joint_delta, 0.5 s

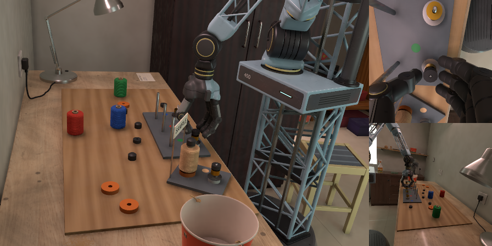R joints -56 35 -53 139 59 32 149, 477 70 86, 1 0 -100, -97 26 -1, 30, tips 0 -28 176, 30 22 177, 0 26 178, -30 22 178. Torso joints 526. Camera 1171 1009 623, -52 -75 -41, -85 52 11

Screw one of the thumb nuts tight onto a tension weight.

R533449542501407475282499t500500500i500504500m500500500r500503501
